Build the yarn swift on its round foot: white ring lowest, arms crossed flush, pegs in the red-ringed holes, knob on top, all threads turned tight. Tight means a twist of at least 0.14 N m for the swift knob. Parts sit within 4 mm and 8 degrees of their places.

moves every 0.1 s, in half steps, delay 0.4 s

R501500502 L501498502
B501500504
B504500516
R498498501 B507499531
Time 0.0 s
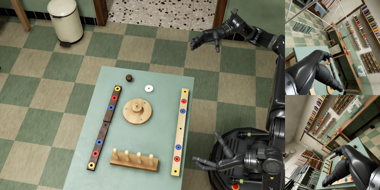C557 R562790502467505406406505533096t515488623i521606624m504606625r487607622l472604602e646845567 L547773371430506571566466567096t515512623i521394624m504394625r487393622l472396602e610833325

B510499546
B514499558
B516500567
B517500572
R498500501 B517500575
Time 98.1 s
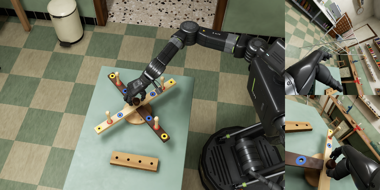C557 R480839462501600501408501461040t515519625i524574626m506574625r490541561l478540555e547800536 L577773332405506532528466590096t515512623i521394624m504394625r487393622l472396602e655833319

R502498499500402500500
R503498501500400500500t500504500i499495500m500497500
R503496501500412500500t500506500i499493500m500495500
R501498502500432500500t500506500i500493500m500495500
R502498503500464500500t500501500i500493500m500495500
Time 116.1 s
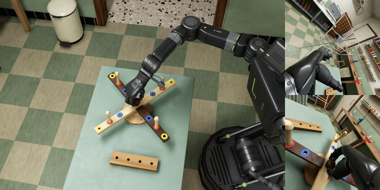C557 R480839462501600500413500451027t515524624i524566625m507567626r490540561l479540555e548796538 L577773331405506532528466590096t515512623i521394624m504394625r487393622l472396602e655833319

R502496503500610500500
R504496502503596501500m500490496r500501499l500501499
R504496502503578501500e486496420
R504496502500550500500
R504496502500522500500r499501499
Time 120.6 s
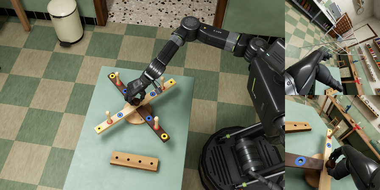C557 R480840463501600499402500480027t515524624i525566626m506567625r490540560l479539554e547794536 L577773332405506532528466590096t515512623i521394624m504394625r487393622l472396602e655833320

R504496502500586500500
R504496502502556499500t501508498i499494498m500497499
Rt500501500i500501500m500500499r500500501l500499501
R503496501500490500500t500499500m500501500
R501496502500462500500t500498500i500501500m500501500
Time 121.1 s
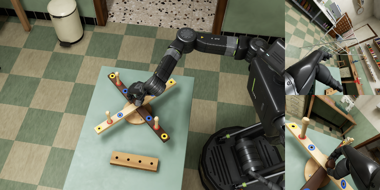C557 R480840463500600499425501566027t515524624i524565626m506566625r490541557l479540551e541793517 L577773331405506532528466590096t515512623i521394624m504394625r487393622l472396602e655833319

R501498502500434500500t500498500i499501500m500502500
R501500502500410500500t500497500i499502500m500503500e517496581
R501500502500396500500t500497500i499507499m500504500r500500502l501500502
R502498503500392500500t500499500m500504500r500498503l501499503
R504500502500392500500i500504499r500499505l500500505
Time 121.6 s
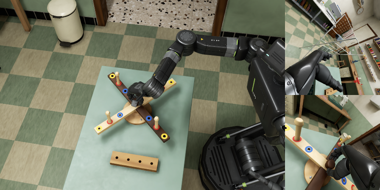C557 R480839463500600500425500566031t515522624i525568626m506568625r491541558l478540552e540793513 L577773332405506532528466590096t515512623i521394624m504394625r487393622l472396602e655833319

R503498501500394500500i500501500l500500503e525510561
R501498502499398498500r499501503l500500502e519502541
R499498503497406499500r499501503l500500502
R499498503497412499500r500500502
R501500502499412498500r500500502l500500502
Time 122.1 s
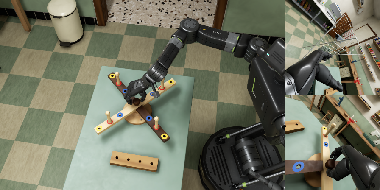C557 R480839463500600500402500479039t515520624i523574625m506573625r491540562l479539556e546795533 L577773332405506532528466590096t515512623i521394624m504394625r487393622l472396602e655833320

R500498500500410500500
R500500500498406501500
R501500502500400500500
R501498502500402500500t500505500i500495500m501496500
R503498501500416500500
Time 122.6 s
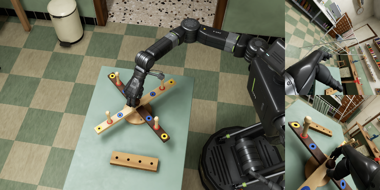C557 R480839463501600500449501414039t515520624i523574625m506574625r490540566l478539559e547798537 L577773332405506532528466590096t515512623i521394624m504394625r487393622l472396602e655833319

R504498502500442500500i500495500m500496500
Rt500499500i500495500m500495500
R501498502503506501500t500499500i500495500e503492508
R499498503503538501500i500495500m500495500
R499498506501566502500t500502500i500499500m499500500
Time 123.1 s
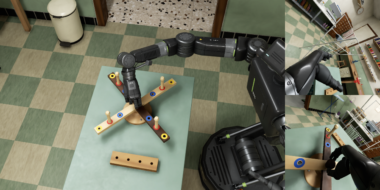C557 R480840462500600499527499404032t515523624i523570625m507570625r490540566l478539560e540800516 L577773332405506532528466590096t515512623i521394624m504394625r487393622l472396602e655833319

R499500506498586501500t501509498i500498499m500498499r500500499l501500499
R499498506498596501500t501515497i499495498m500495498r500500497l501500497e532496595
R501498504498596501500t502518496i499491497m500492497
R501498502499594503500t502516497m500491497r500500497l501500497
R501498502499592503500i498490497r500500497l501501497
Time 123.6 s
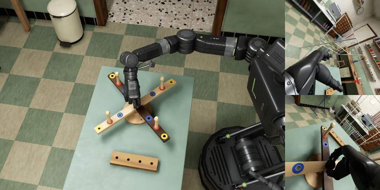C557 R480839462500600500501500400030t515521625i524566626m506567626r490540566l478539560e542800521 L577773332405506532528466590096t515512623i521394624m504394625r487393622l472396602e655833319

R501496502498588501500
R501496502498590501500t503516496m499490497r500500497l500500498
R501496502498594501500r500501497l500500498
R501496502499598503500
R502496503501604502500
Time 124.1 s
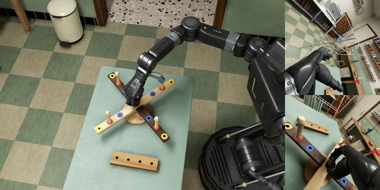C557 R480840462500600500427500432027t514524624i524566625m507567625r490540561l479540555e548797538 L577773332405506532528466590096t515512623i521394624m504394625r487393622l472396602e655833319

R502496503501608502500r500501498l500501498
R501496502501610502500e472486407
R501496502501604502500
R502496503501590502500m500491496r499501499l500501499
R502496503500568500500
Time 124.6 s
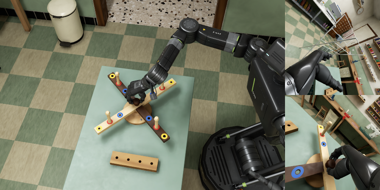C557 R480840463501600499401501512027t515525624i524567625m506567626r490541558l479540553e545792531 L577773332405506532528466590096t515512623i521394624m504394625r487393622l472396602e655833319

R504496502500536500500t501515496r499501499
Rt501513497i499491498m500492497
hold
Rt501514497i499490498r500501500
Rt500510498i499493498m500494498
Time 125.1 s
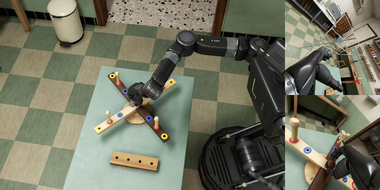C557 R480840463501600499437501578027t516525624i524567625m506567625r490542556l478542551e540792511 L577773331405506532528466590096t515512623i521394624m504394625r487393622l472396602e655833319

R501496502500498500500t500502500i499498500m500499500r500500499
R501496502500488500500t500499500i500501500m500501500r500499500
R503496501501468502500t500499500i500502500m500501500
R501496502501444502500t500498500i500502500m500502500e507490549
R501498502500418500500t500497500i500502500m500502500
R501498502499400498500t500496500i500505500m500505500r500499502l500499501
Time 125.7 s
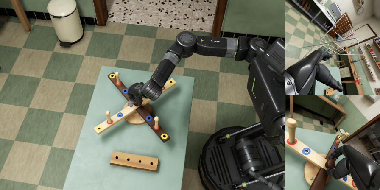C557 R480840463500600499437501578029t516523625i524567626m506567626r490543556l478542551e540792509 L577773332405506532528466590096t515512623i521394624m504394625r487393622l472396602e655833319

R501500502500392500500t499498500r500499506l500499503
R501498502500392500500r500500505l501498506e528510578
R501498502500392500500r500499503l500500504
R501498502498398501500r500500502l500500502e520506547
R499500503497404499500r500500502l500500502
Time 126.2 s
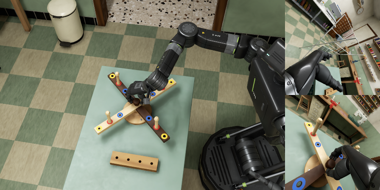C557 R480840463501600500403501524037t516520625i524572626m506572626r490541557l478541551e543792524 L577773332405506532528466590096t515512623i521394624m504394625r487393622l472396602e655833319

R499498503497408499500r500501503
R499500503499412498500r500500502
R501498502500414500500r500500502l501500502
R501498502500410500500
R501500502500404500500r500499501
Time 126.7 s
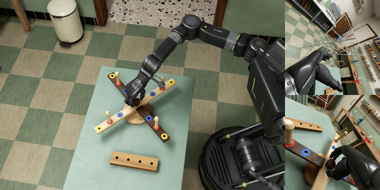C557 R480840462500600500422501437040t515519625i524574626m506574626r490541563l478540557e548794538 L577773332405506532528466590096t515512623i521394624m504394625r487393622l472396602e655833319

R501500502499400498500t500503500i500496500m500496500r500499501l500499501
R501498502500410500500t500506500i500494500m500494500
R503498501500430500500i500493500m500494500
R504498502500460500500t500505500i500493500m500494500
R504498502501492502500t500500499i500493500m500494500
